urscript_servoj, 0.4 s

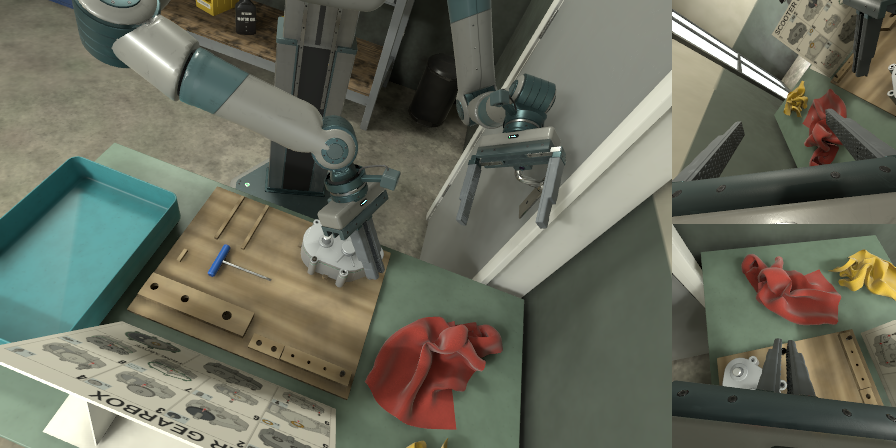R joints 79 15 -103 92 -127 46 44, 676 100 127, 38 43 -82, 75 -66 0, 8. L joints 8 27 4 128 38 -63 132, 643 289 268, 88 -32 -36, -48 -55 -68, 128. Torso joints 814. Base. Camera 1041 -102 757, -58 17 -79, 4 98 18
servoj([1.3714, 0.2704, -1.8035, 1.6032, -2.2116, 0.7979, 0.7625]) # right
rq_move(238) # right
servoj([0.1347, 0.4688, 0.0662, 2.2357, 0.6621, -1.1057, 2.2975]) # left
rq_move(0) # left
set_torso([0.814])
set_base([0.000, 0.000, 0.0000])

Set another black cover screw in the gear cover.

servoj([1.3182, 0.2471, -1.8206, 1.6780, -2.3242, 0.8148, 0.8345]) # right
rq_move(255) # right
servoj([0.1358, 0.4683, 0.0654, 2.2353, 0.6611, -1.1068, 2.2980]) # left
